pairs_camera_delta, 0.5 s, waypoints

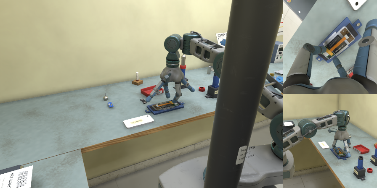R 145 17 943, 3 91 42, -39 -38 84, 37, tips 0 -28 157, 124 0 138, 0 28 157, -124 0 138. Base. Camera 465, -3 -91 -42

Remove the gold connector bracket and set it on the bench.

position x=+2 y=+8 z=+3 rotation rx=-0.3 ry=+0.1 rz=-0.1 grip=-1 thumb thumb_x=+0 thumb_y=+3 thumb_z=+0 index index_x=+0 index_y=+0 index_z=+0 middle middle_x=+0 middle_y=-2 middle_z=+0 ring ring_x=+0 ring_y=+0 ring_z=+0
